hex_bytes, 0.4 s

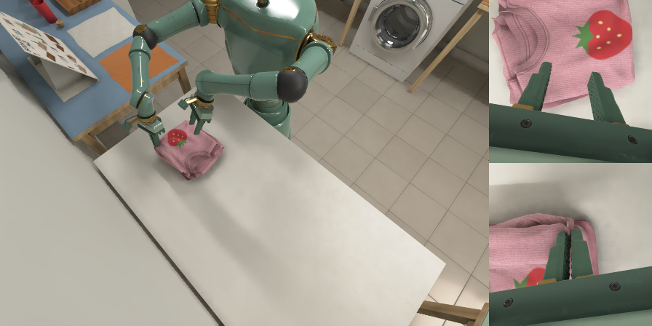R -395 876 500, -4 95 -32, -81 15 56, 5. L -215 791 523, -40 88 -25, -45 5 89, 44. Base. Camera 948, -2 91 42, 100 2 0

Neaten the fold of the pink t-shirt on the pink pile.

800800800800800800F047D99AC7F99A873456691D800800800
